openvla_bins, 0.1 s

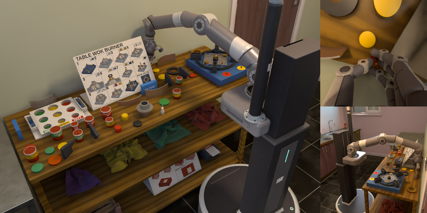R -83 -265 1973, -10 81 57, -58 42 -70, 7, tips 0 -12 174, 30 0 174, 0 18 179, -30 -4 174. Base. Camera 1010, -4 -80 -60

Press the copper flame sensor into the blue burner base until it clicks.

129 121 122 128 128 128 0 128 128 128 128 128 128 128 128 128 128 128 128 128 128 128
